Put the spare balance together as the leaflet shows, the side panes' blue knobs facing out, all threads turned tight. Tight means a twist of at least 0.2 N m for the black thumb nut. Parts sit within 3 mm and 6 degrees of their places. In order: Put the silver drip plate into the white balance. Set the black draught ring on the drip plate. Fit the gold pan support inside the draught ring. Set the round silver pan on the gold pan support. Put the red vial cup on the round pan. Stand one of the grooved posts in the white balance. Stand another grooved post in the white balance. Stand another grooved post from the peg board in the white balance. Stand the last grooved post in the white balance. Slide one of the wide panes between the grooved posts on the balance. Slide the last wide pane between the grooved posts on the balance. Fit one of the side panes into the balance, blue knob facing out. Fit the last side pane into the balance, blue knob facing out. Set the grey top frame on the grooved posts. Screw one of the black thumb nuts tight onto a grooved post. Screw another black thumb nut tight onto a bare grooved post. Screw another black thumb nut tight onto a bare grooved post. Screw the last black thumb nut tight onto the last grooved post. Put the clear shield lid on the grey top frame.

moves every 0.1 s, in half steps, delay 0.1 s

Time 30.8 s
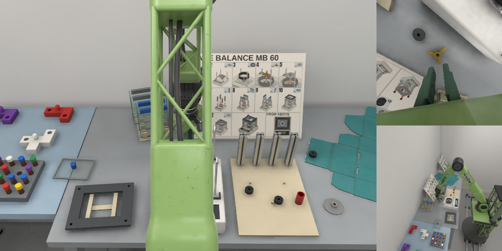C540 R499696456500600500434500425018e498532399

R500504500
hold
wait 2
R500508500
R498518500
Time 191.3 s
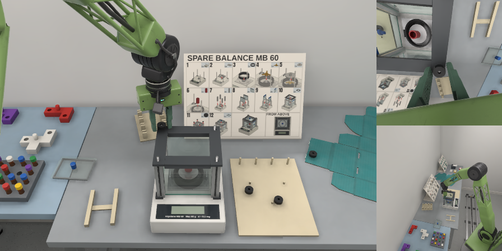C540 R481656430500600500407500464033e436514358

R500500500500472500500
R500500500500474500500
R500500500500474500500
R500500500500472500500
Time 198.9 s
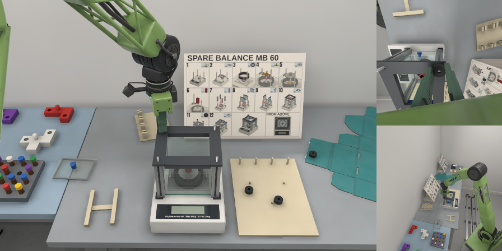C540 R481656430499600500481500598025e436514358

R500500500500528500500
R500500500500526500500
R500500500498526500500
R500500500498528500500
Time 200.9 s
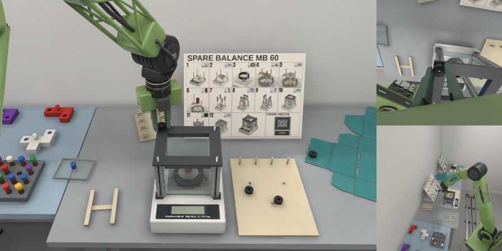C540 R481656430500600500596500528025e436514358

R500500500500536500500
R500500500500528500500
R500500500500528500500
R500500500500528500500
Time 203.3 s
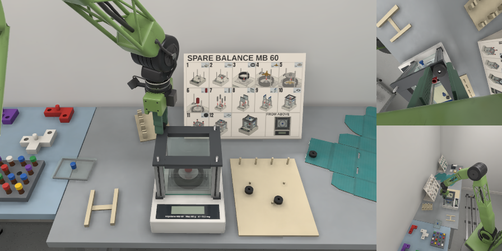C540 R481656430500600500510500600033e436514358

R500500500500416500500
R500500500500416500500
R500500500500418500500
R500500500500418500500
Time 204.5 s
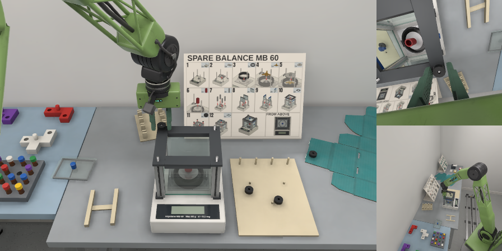C540 R481656430500600500402500482033e436514358

R500502500500416500500
R500500500500416500500
R500498500500418500500
R500500500500418500500
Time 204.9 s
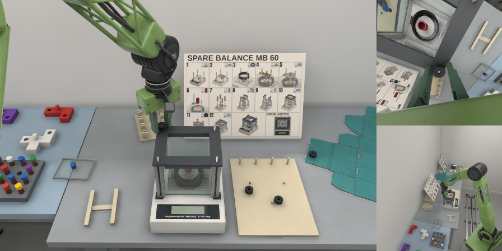C540 R481656430500600500430500428033e436514358

R502500500500416500500
R500500500500416500500
R500500500500416500500
R500500500500416500500
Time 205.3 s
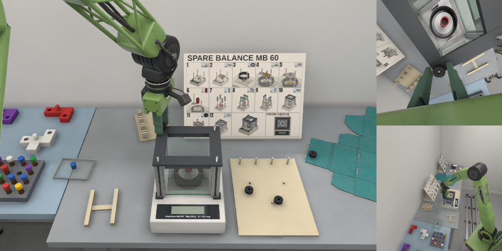C540 R481656430500600500485500401033e436514358

R500500500500418500500
R500500500500418500500
R500500500500416500500
R500500500500416500500
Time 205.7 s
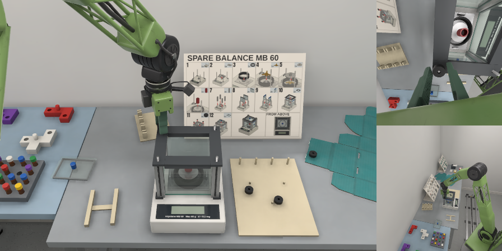C540 R481656430500600500545500411033e436514358

R500500500500438500500
R500500500500472500500
hold
R500500500500500500483
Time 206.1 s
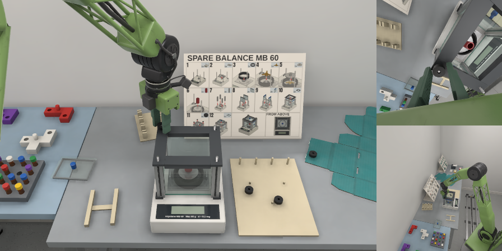C540 R481656430500600500568500427033e436514358

hold
hold
hold
hold
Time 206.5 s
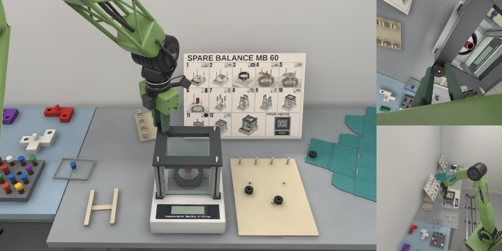C540 R481656430500600500568500427025e436514358

R500500500500522500500
R500500500500554500500
R500500500500576500500
R500500500500582500500
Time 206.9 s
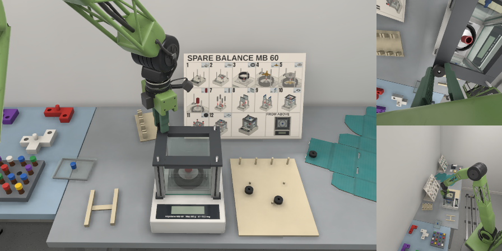C540 R481656430500600500540500408025e436514358

R500500500500582500500
R500500500500582500500
R500500500500582500500
R500500500500582500500
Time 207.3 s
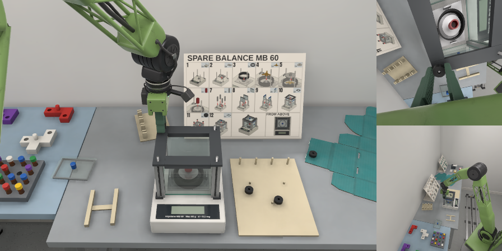C540 R481656430500600500488500401025e436514358

R500500500500582500500
R500500498500582500500
R500500498500584500500
R500500498498584500500
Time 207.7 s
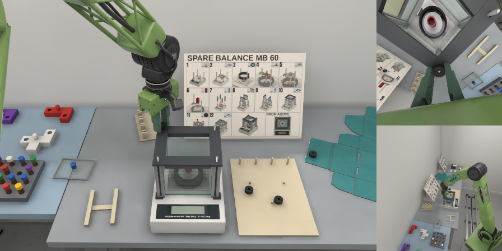C540 R481656430500600500428500431025e436514358

R500500498498582500500
R500500498498582500500
R500500498500582500500
R500500498500582500500
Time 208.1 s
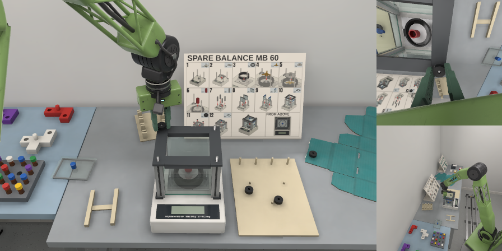C540 R481656430500600500403500477025e436514358

R500500498498582500500
R500500498498582500500
R500500498500582500500
R500500498500582500500
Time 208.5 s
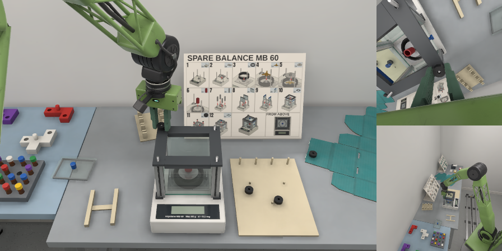C540 R481656430500600500407500537025e436514358

R500500498500584500500
R500500498500584500500
R500500498498582500500
R500500500500582500500
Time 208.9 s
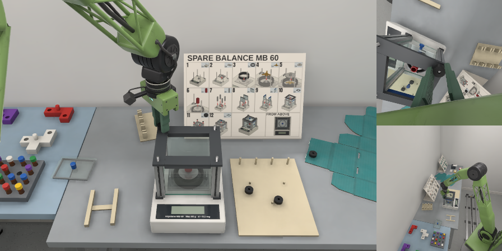C540 R481656430500600500451500587025e436514358

R500500500500582500500
R500500498500582500500
R500500500500582500500
R500500500500582500500
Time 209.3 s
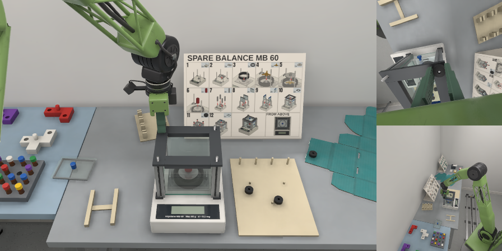C540 R481656430500600500510500599025e436514358

R500500500500582500500
R500500500500582500500
R500500500500584500500
R500500500500584500500
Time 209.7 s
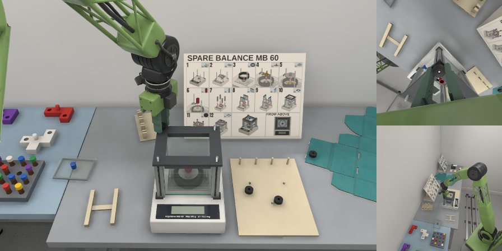C540 R481656430500600500565500576025e436514358

R500500500500582500500
R500500500500582500500
R500500500500582500500
R500500500500582500500
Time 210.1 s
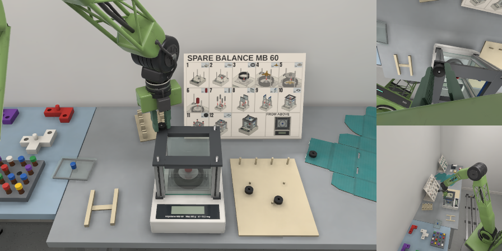C540 R481656430500600500595500532025e436514358

R500500500500582500500
R500500500500580500500
R500500500500556500500
hold
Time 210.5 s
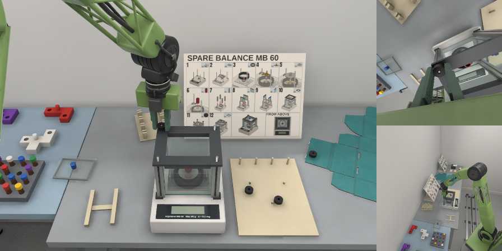C540 R481656430500600500596500472025e436514358

hold
hold
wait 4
R500500500500486500510
R500500500500466500508
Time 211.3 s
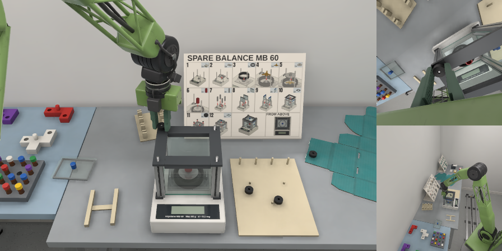C540 R481656430500600500596500471025e436514358

R500498500500444500500
R500498500500428500500
R500500500500420500500
R500500500500420500500
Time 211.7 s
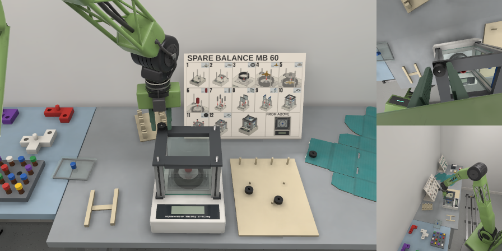C540 R481656430500600500599500515033e436514358

R500500500500420500500
R500500500500418500500
R500500500500418500500
R500500500500418500500
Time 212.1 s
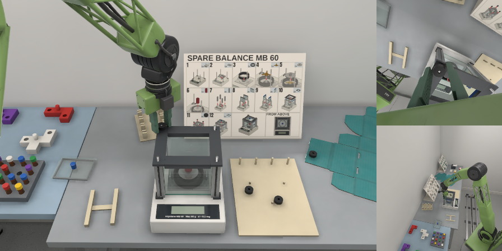C540 R481656430500600500573500568033e436514358

R500500500500418500500
R500500500500418500500
R500500500500420500500
R500500500500420500500
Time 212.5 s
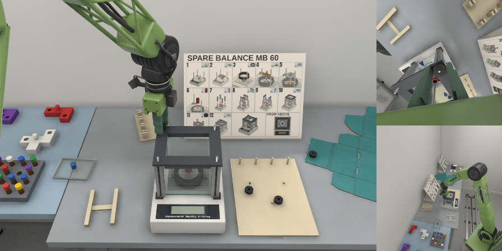C540 R481656430500600500521500598033e436514358

R500500500500418500500
R500500500500418500500
R500500500498418500500
R500500500498418500500
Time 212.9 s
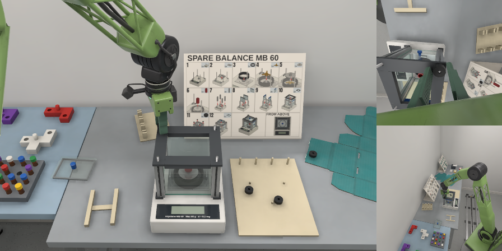C540 R481656430500600500455500589033e436514358

R500500500500418500500
R500498500500420500500
R500500500500420502500
R500500500500418502500
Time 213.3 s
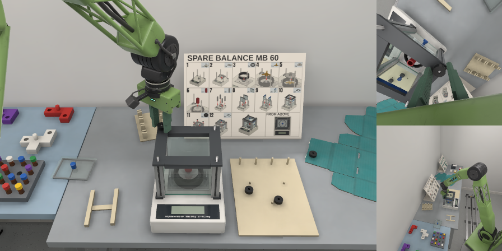C540 R481656430500600500416500555033e436514358

R502500500500418500500
R500500500500418500500
R500500500500436500500
R500500500500470500500
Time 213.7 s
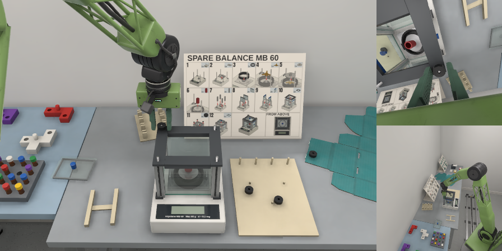C540 R481656430500600499400500498033e436514358

R500500500500492500500
hold
R500500500500500500480
hold
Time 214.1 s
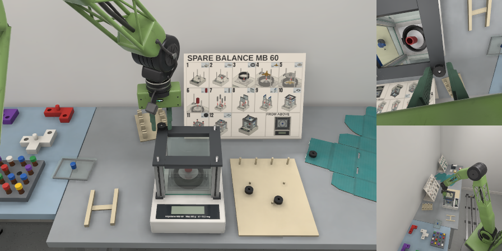C540 R481656430500600499400500491032e436514358

hold
hold
hold
hold
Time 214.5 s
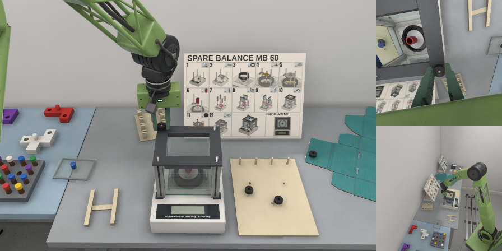C540 R481656430500600499400500491024e436514358

R500500500500520500500
R500500500500552500500
R500500500500574500500
R500500500500582500500
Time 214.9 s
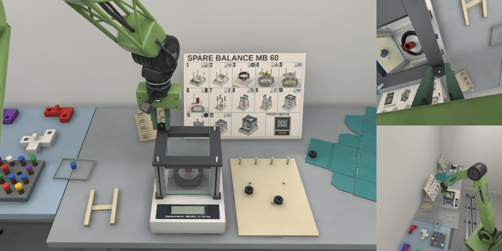C540 R481656430500600500403500523024e436514358

R500500500500584500500
R500500500500584498500
R500500500500584498500
R502500500500582500500
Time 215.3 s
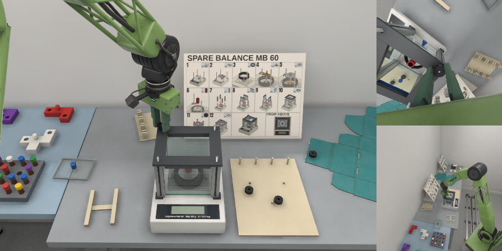C540 R481656430500600500428500570024e436514358

R502500500500582500500
R502500500500584500500
R500500500500584500500
R500500500498584500500
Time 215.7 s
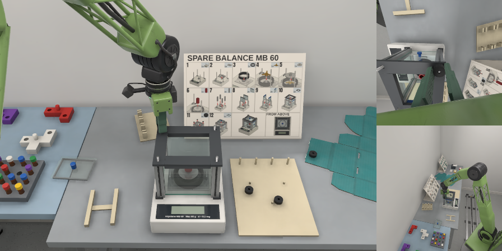C540 R481656430500600500482500598024e436514358

R500500500498582500500
R502500500498572500500
R502500500498562500500
R502500500498558500500
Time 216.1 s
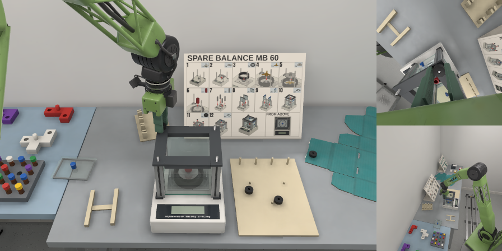C540 R481656430500600500542500591024e436514358

R500500500500556500500
R500500500500556500500
R500500498498554500500
R500500498498534500500
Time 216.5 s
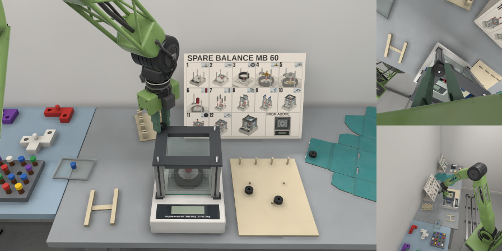C540 R481656430500600500574500567024e436514358

hold
R500500500500504500500
hold
hold
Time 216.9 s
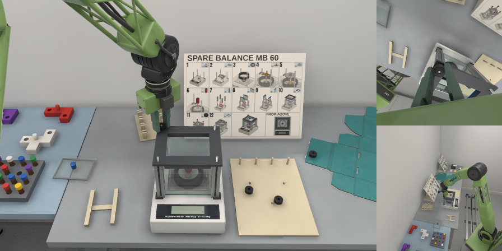C540 R481656430500600500578500563024e436514358

R500500498500516500500
R500500498500530500500
R500500500500536500500
R500500500500534500500
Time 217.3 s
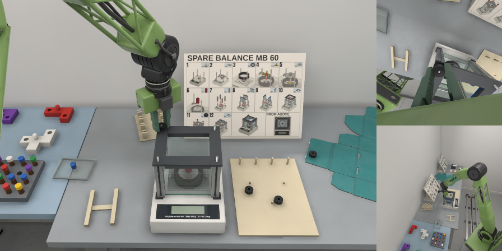C540 R481656430500600500587500550024e436514358

R500500500500524500500
hold
hold
R500500500500518500500
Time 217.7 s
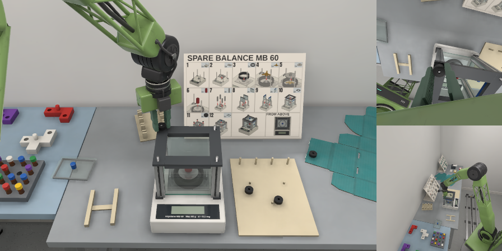C540 R481656430500600500591500541024e436514358

R500500500500532500500
R500500500500538500500
R500500498500536500500
R500500498500524500500
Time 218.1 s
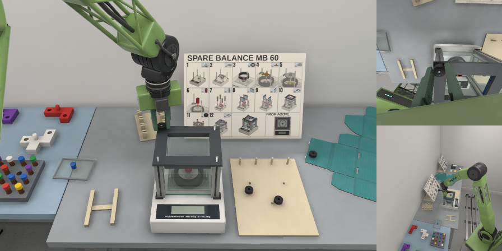C540 R481656430500600500597500523025e436514358

hold
R500500500
hold
R500500500500502500510
hold
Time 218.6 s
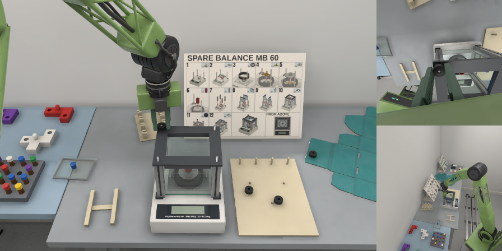C540 R481656430500600500599500516025e436514358

hold
hold
hold
hold
R500500500500484500500
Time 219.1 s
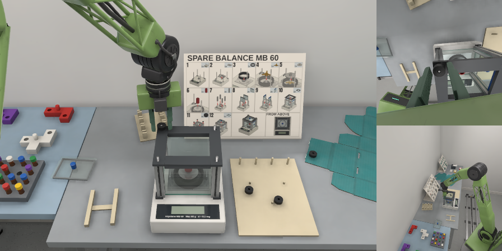C540 R481656430500600500599500515035e436514358

R500500500500466500500
R500500500500444500497
R500500500500428500500
R500500500500418500500
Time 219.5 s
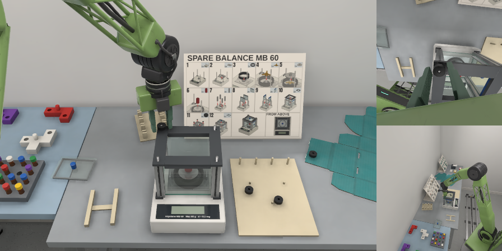C540 R481656430500600500590500545032e436514358

R500500500500418500500
R500500500500444500500
hold
hold
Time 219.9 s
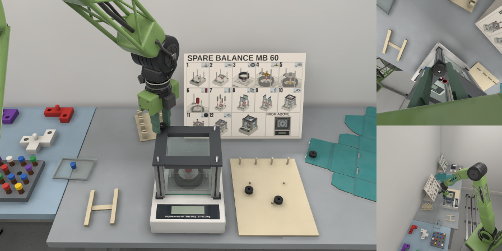C540 R481656430500600500560500580032e436514358

R500500500500500500481
hold
hold
R500500500
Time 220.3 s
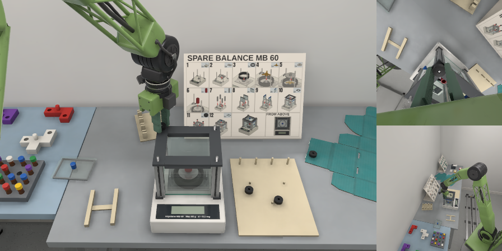C540 R481656430500600500559500581025e436514358

hold
R500500500500512500500
R500500500500528500500
R500500500500538500500
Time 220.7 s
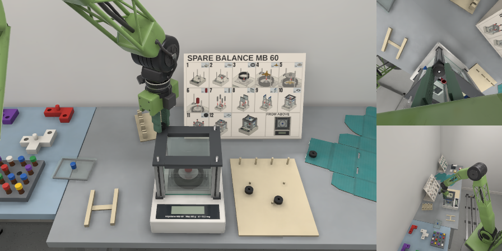C540 R481656430500600500561500579024e436514358

R500500500500540500500
R500500500500530500500
hold
hold
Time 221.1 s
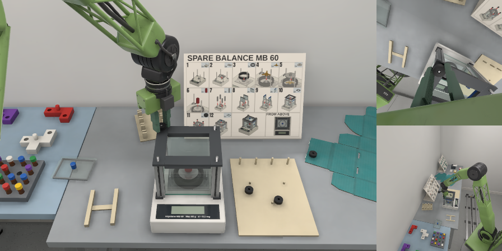C540 R481656430500600500578500562025e436514358

R500500500500502500510
hold
hold
hold
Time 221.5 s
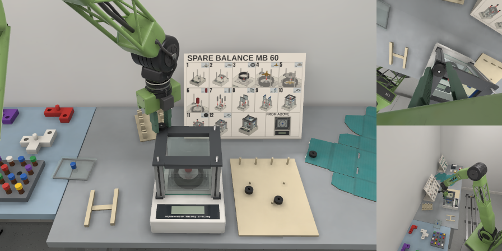C540 R481656430500600500579500562035e436514358

hold
hold
R500486500
R502472500500496500500
R507454497500480500500
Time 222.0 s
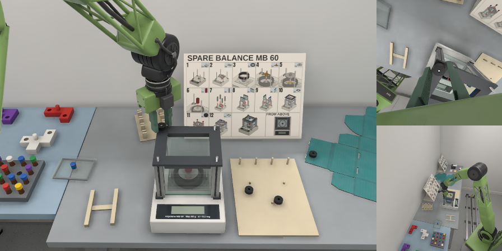C540 R481654430500600500579500562035e436514358

R517448494500460500500
R542462486500444500500
R570488480500436500500
R587506474500434502500
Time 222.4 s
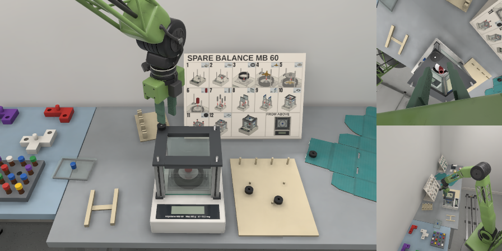C540 R487646428500600500555500583035e435511353

R591510471500434500503
R593514471500434500500
R595516471500434500500
R595516471500432498500
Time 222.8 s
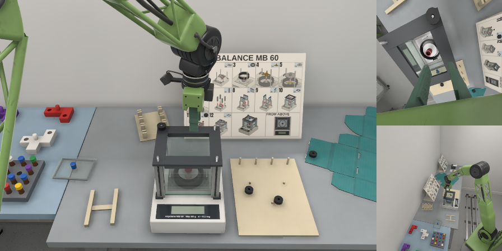C540 R507648422499600500510500600038e445514352

R593514471500432498500
R591514471500434498500
R589522472500434500500
R578528475500432500500
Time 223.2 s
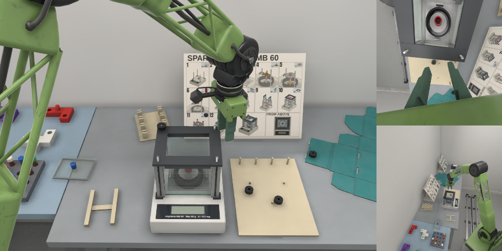C540 R527651416500600500461500592038e458519353

R568538479500432498500
R555548484500434498500
R544558486500434500500
R534568489500434500500
